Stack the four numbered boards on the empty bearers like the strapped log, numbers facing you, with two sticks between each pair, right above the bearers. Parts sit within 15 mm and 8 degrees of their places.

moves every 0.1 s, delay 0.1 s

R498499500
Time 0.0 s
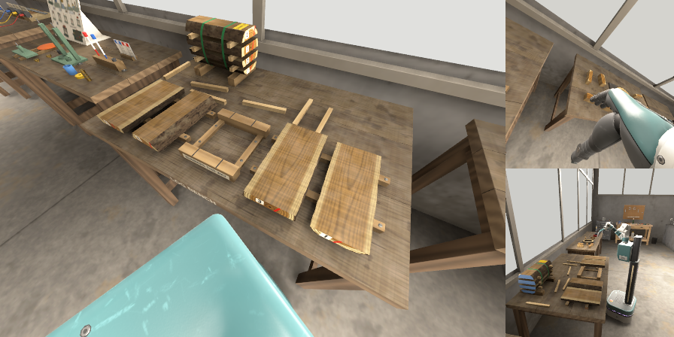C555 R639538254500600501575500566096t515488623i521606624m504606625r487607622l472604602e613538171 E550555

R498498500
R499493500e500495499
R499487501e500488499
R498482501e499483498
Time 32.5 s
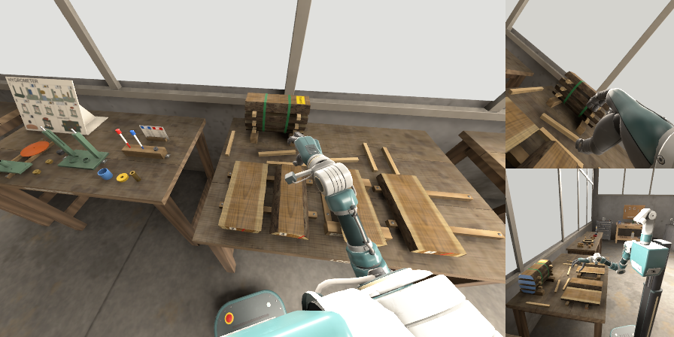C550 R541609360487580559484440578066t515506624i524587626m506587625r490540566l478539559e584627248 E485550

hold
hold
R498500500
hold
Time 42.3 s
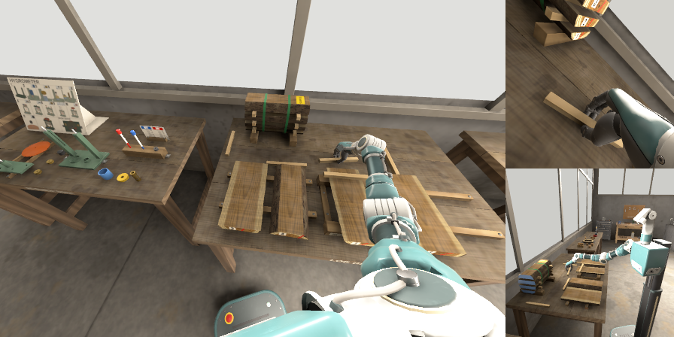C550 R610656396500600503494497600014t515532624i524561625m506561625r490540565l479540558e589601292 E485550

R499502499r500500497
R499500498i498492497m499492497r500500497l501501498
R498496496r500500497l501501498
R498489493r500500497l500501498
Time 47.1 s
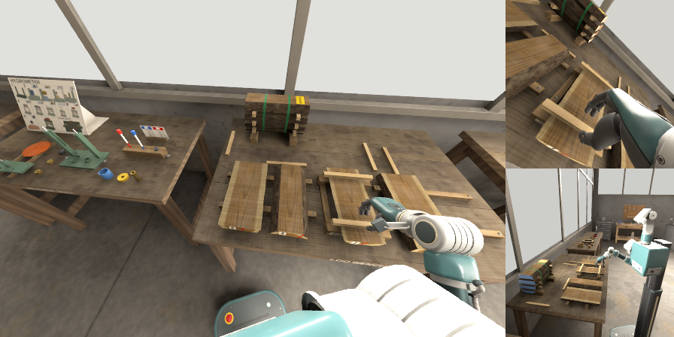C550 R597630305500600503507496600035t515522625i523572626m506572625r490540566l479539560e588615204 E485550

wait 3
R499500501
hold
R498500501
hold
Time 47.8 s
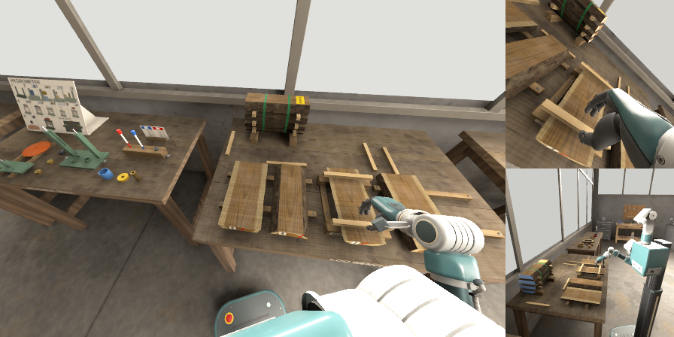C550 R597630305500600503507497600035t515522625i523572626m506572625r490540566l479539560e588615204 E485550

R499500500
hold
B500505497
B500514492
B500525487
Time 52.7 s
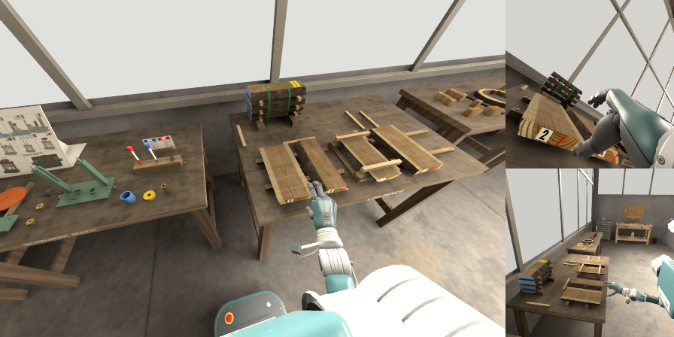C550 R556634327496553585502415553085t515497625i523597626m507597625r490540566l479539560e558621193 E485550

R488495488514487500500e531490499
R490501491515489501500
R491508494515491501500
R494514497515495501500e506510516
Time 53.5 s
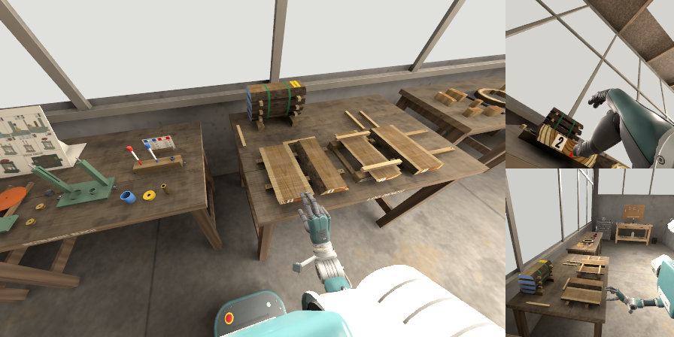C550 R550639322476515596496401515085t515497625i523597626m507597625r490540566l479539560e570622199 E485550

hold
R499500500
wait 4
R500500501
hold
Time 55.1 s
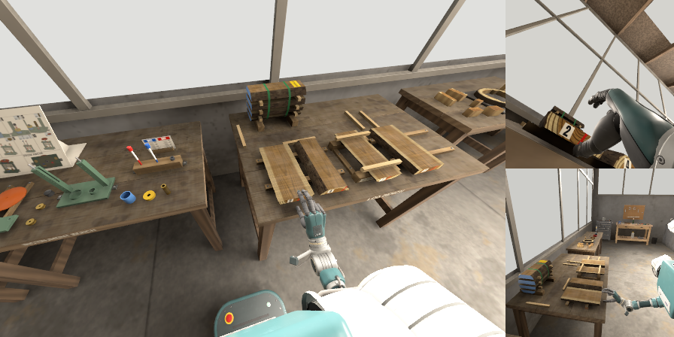C550 R549644329476514596496401513085t515497625i523597626m507597625r490540566l479539560e573625208 E485550

R495502517
R495500515
R496499514
R496500514
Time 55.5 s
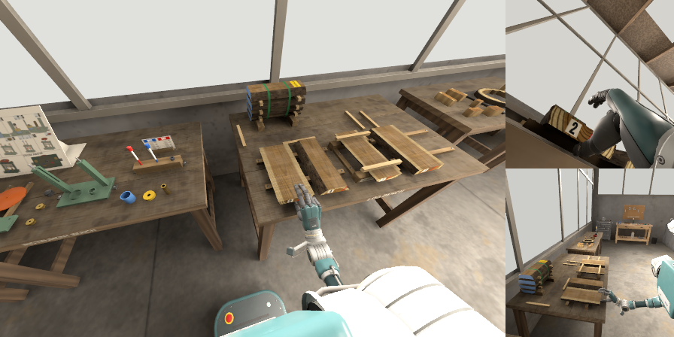C550 R548645336476514596497401513085t515497625i523597626m507597625r490540566l479539560e572628214 E485550

R497500512
R498500508
hold
hold
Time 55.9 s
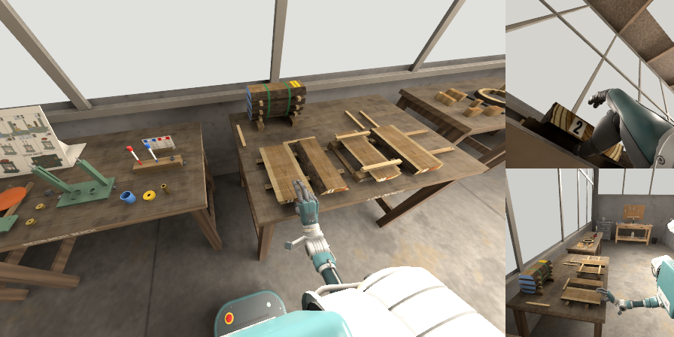C550 R547645341476514596497401514085t515497625i523597626m507597625r490540566l479539560e571630219 E485550

Rt500499500
hold
Ri498495500m497493500
Ri498484501m497486500
Ri500485501m497490502
Ri501484500m499485498
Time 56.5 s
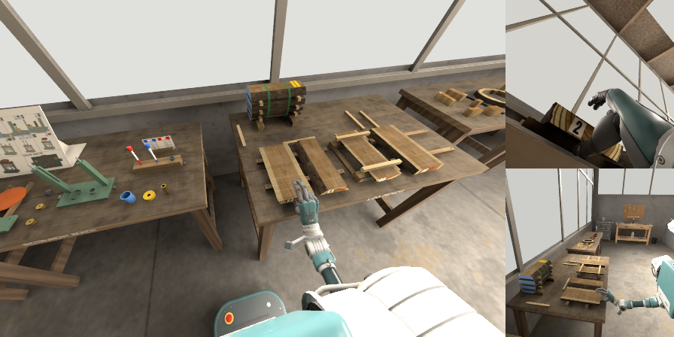C550 R547645341476514596497401514078t515497625i522590626m504589625r490540566l479539560e571630219 E485550

Rt502515500i501484499m500485497
Rt502516500i500484498m501485497
Ri499485497m501486495
R498498500t501509499i498485495m501486494
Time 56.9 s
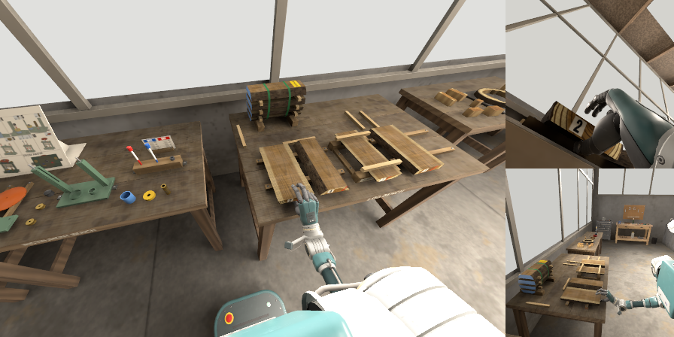C550 R547645341476514596496401514050t517505625i523568626m503571623r490540566l479539560e571630219 E485550

Rt501509499i498486494m501487493
Rt501510499i499486494m501488494
Rt502511499i499487493m500489495
Rt502511498i499488492m500490495
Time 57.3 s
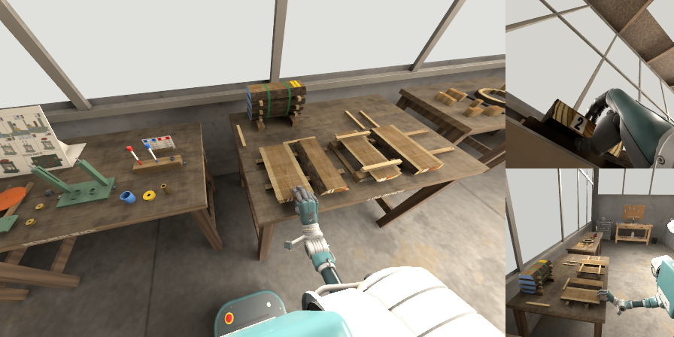C550 R546645341477514596496401514027t517509624i521549619m505553615r490540566l479539560e570630219 E485550

Ri499488492m500490495
Ri499488492m501491494
Rm500490493
R500498498i499490493m499490491
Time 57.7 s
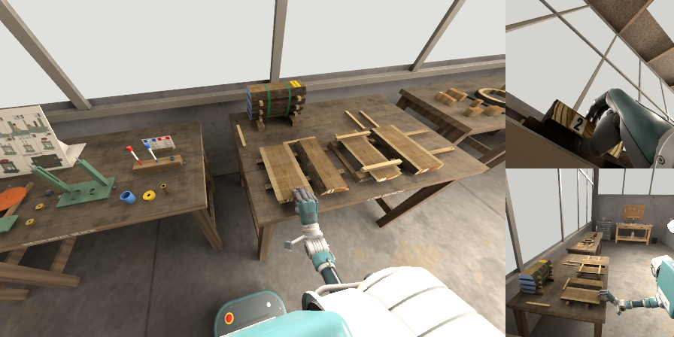C550 R546645341477514596496401514023t518508624i520545617m505546612r490540566l479539560e570630219 E485550

R500498497m500490490
Rt500513498
hold
hold
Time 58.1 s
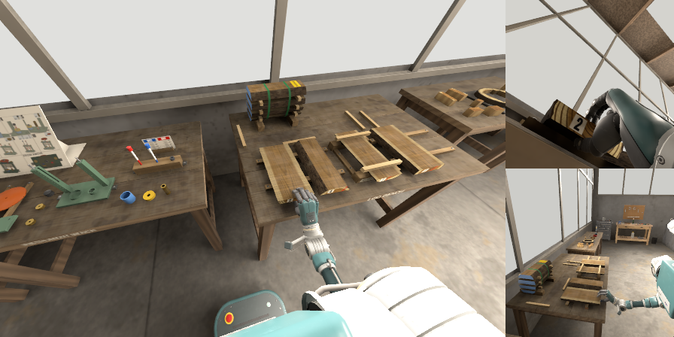C550 R546645341476514596496401513023t518507624i521545616m505546612r490540566l479539560e571630218 E485550

R499493500498500500500t498523499i502514508m501514512r500500499l500500499
R498485501495500499500t499538494i501508506m501509510r500500497l500500497
R497474505491501498500t501547488i500499501m500501505
R497464509488501498500t503537488i499488494m499489494r500500497l501500497
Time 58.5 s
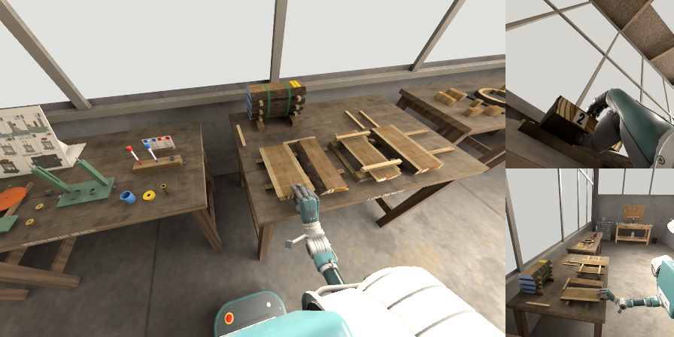C550 R546641341477519595495402518023t517519624i522557624m506557622r490540564l479539558e572629217 E485550

R496455514485501497500t503539487i498480492m499481491r500500497
R495451518483500496500m500481490r500500497l501501498
R494449522482500496500t505539487r500500497l500500498
R494450526482500496500m500482489r500500497l500500498
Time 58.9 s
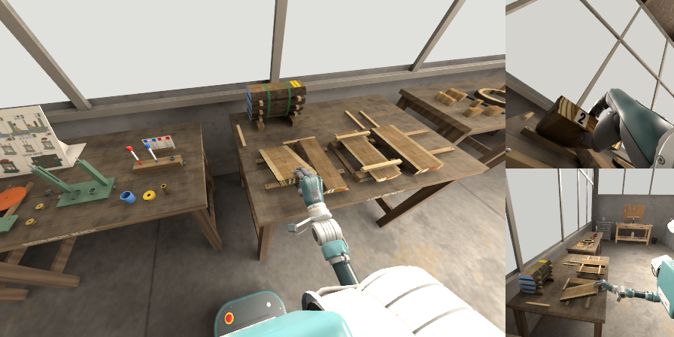C550 R544624348479542588490409541022t516518625i517554624m505554623r490540561l479540555e576627215 E485550

R493452530483501496500
R492455534483501496500r500501498l500501498
R491458538482501496500
R491460541482501496500i503483491m500482488r499501498
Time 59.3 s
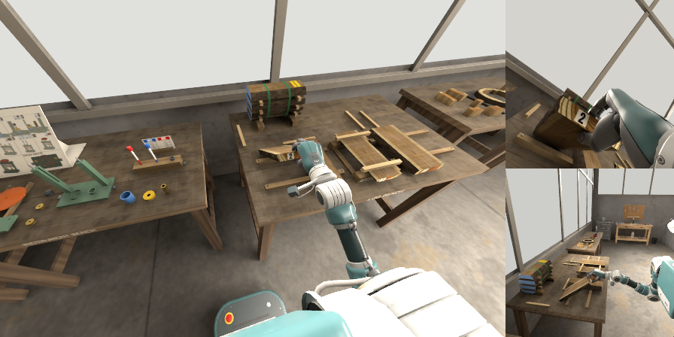C550 R541605361482566573484425564022t516518625i517554624m504554623r491541558l479540553e580629237 E485550

R491464544482501496500
R491467547483501496500i502482491m500481487r500501499l500501499
R490470549483501496500
R489473551483501496500m498480486r500502499
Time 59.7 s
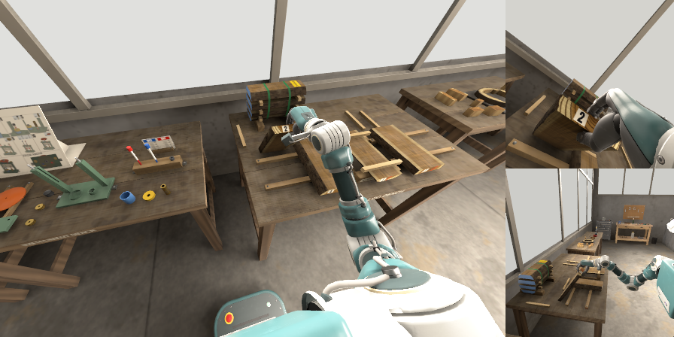C550 R536592380487585551480447582022t518518625i519554624m506554623r490542556l478541551e581619276 E485550

R489477552484501497500
R489479551485501497500
R490475543487501497500
R491468533491500497500t500540487m499481485
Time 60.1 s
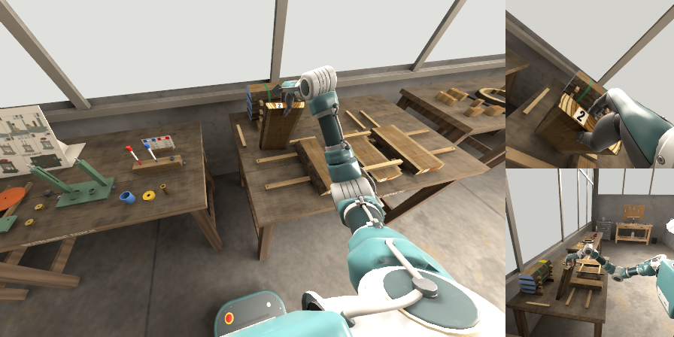C551 R532585401493596526478473594021t520518625i518555624m506553622r490543556l478542551e571599304 E485550

R493456518495500498500t498540487i501481490
R495447505498499500500
R496447496
R497454492502499500500t497542486i497483491
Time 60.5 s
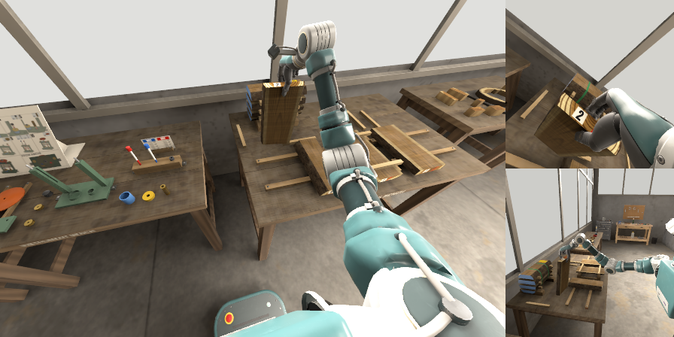C551 R529568407495598517476482595021t521517625i523554624m505552621r490543556l478542551e561580317 E485550

R497466493
R498476495501499500500
R499487497
hold
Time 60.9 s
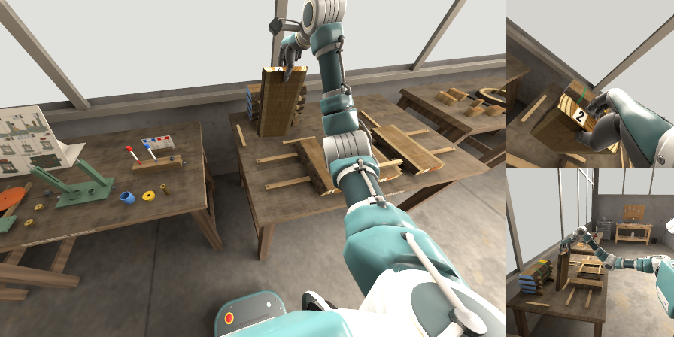C551 R529556406495598518475481595021t521516625i524554624m505552621r490543556l478542551e560572320 E485550

hold
R499495497
hold
hold
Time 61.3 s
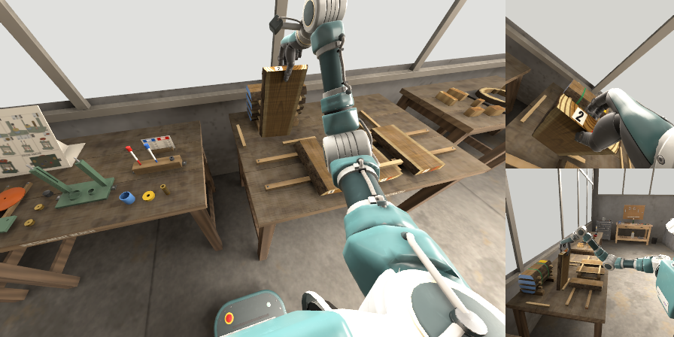C551 R529556405495598518475481595021t521516625i524554624m505552621r490543556l478542551e559571320 E485550

hold
R499495497
hold
hold
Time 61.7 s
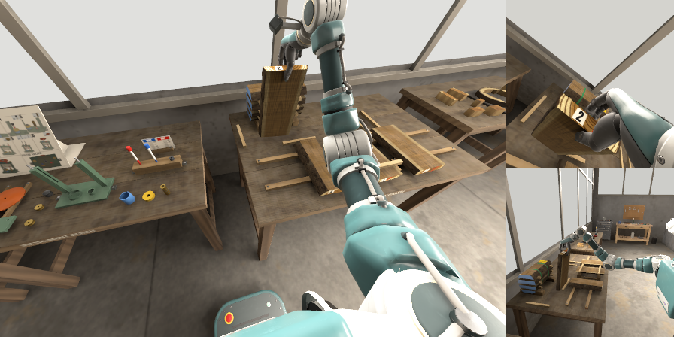C551 R529556405495598518475481595021t521516625i524554624m505552621r490543556l478542551e560571320 E485550

hold
Ri495482491 B500498500
B500495500
R499496498 B500489500
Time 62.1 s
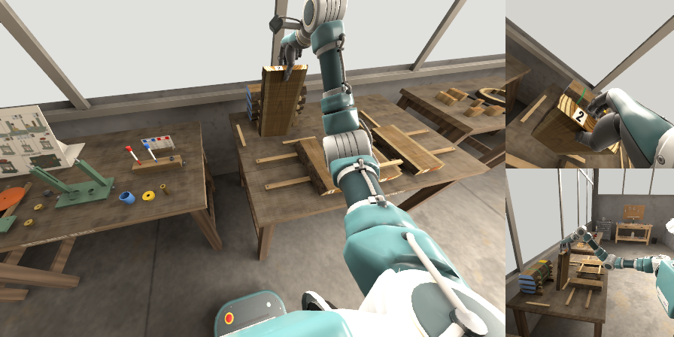C551 R529556405495598518475481595021t521516625i524554624m505552621r490543556l478542551e560571320 E485550

B500484499
B500478499
B500473498
B500468498
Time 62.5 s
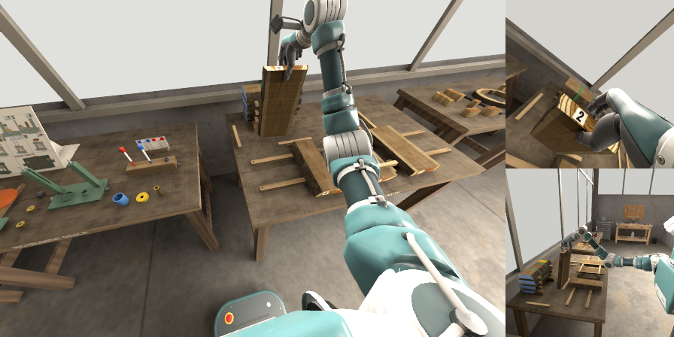C551 R529556406495598518475481595021t521516625i524554624m505552621r490543556l478542551e559571319 E485550

Ri495481490m499483488 B500464498
R499496497 B500461498
B500458498
B500454498
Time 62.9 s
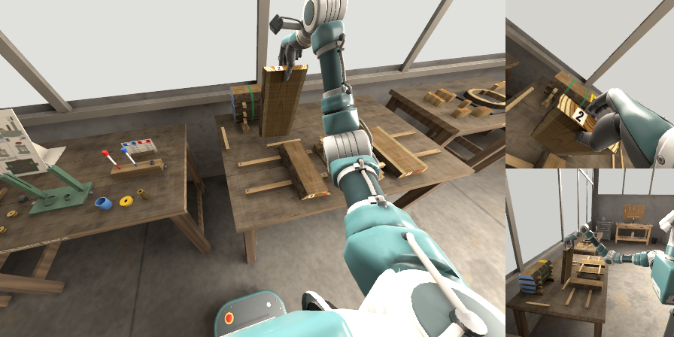C551 R529556405495598518475481595021t521516625i523554624m506552621r490543556l478542551e558571319 E485550

B500451498
B500450498
B500449497
B500447497
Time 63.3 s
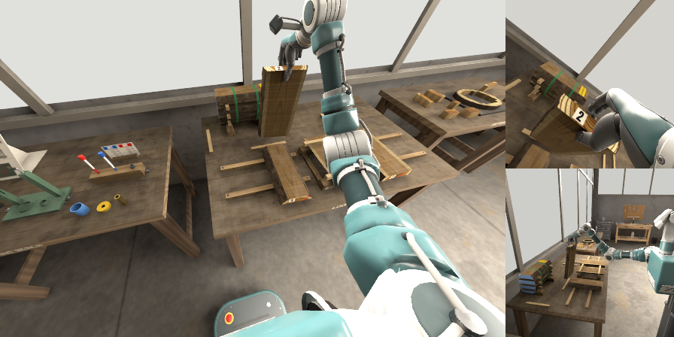C551 R529556405495598518475481595021t521516625i523554624m506552621r490543556l478542551e557571319 E485550

B500447497
B500447498
Ri496480489m498483488 B500449498
B500450498
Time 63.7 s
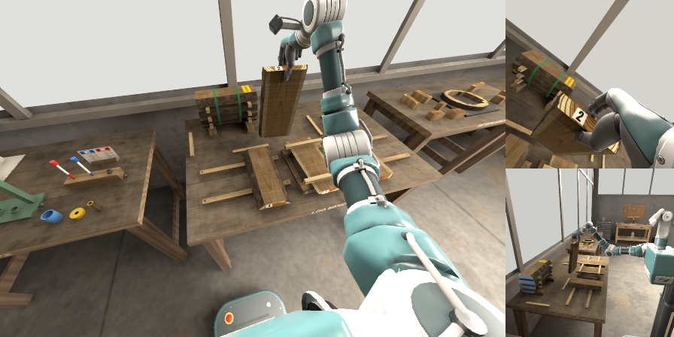C551 R528556405495598518475481595021t521516625i523554624m506552621r490543556l478542551e557571319 E485550

B500452497
B500454498
B500458498
B500462498
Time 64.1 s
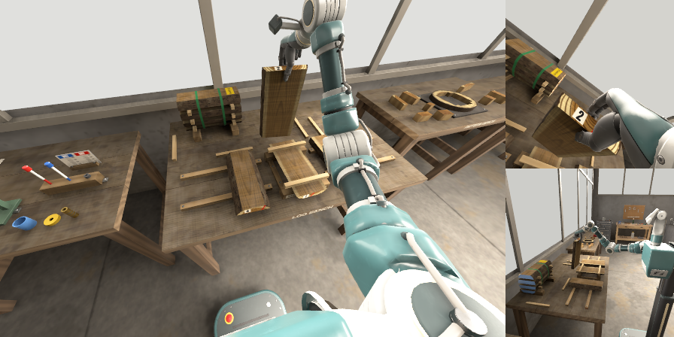C551 R528556405495598518475481595021t521517625i521554624m506552621r490543556l478542551e557571319 E485550

B500466498
B500469499
B500474499
B500479499
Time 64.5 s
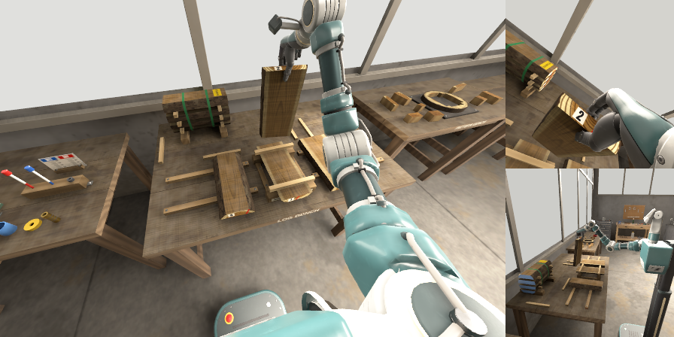C551 R528556405495598518475481595021t521517625i521554624m506552621r490543556l478542551e558571319 E485550

B500485499
B500490500
hold
hold
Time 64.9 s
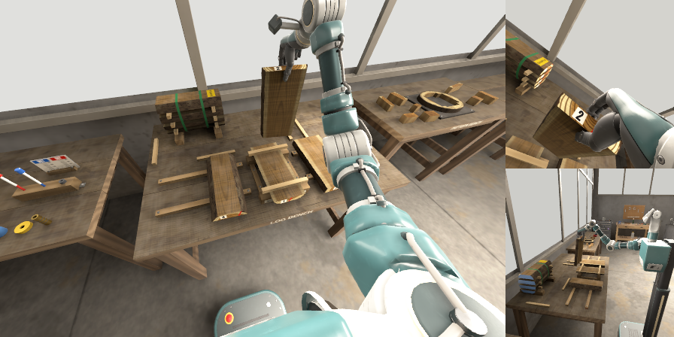C551 R528556405495598518475481595021t521517625i521554624m506552621r490543556l478542551e559571320 E485550

hold
Rm498484489
hold
hold
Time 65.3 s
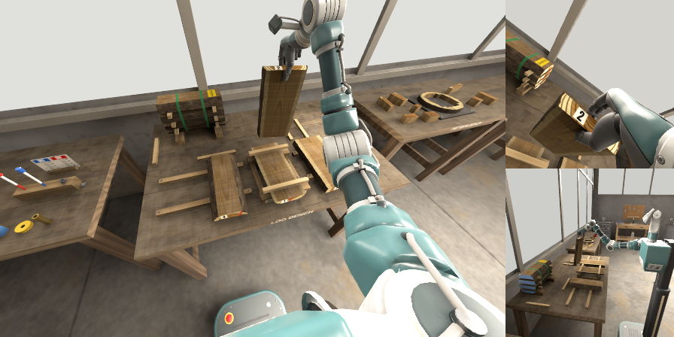C551 R528556405495598518475481595021t521517625i521554624m506552621r490543556l478542551e560571320 E485550

hold
hold
hold
R496497496500498500500
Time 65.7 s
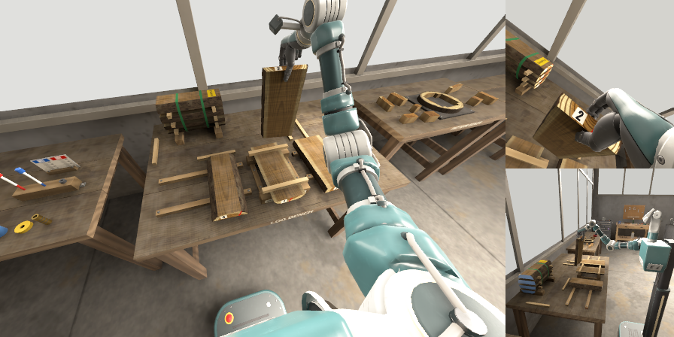C551 R529556405495598518475481595021t521517625i521554624m506552621r490543556l478542551e559571320 E485550

R492498494500496500500
R487500492500493500500
R483501491501491500500
R483503491501491500500
